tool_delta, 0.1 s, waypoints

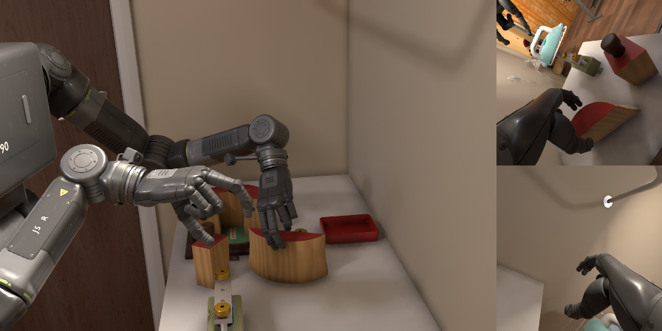R -55 373 759, 63 77 -12, 75 -64 -14, 70, tips 15 4 125, 23 89 126, 6 89 125, -10 40 66, -22 39 59. L 41 550 1052, 31 95 -9, 29 0 96, 65, tips 15 -6 124, 24 -87 125, 6 -87 126, -10 -40 66, -22 -39 59. Base. Camera 653, -2 35 94, 100 6 0

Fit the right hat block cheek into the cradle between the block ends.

R500500500500500500499t500500500i500500500m500500500r500499500l500500501 L504500511499500500499t500500500i500500500m500499500r500500500l501500500 B499499500
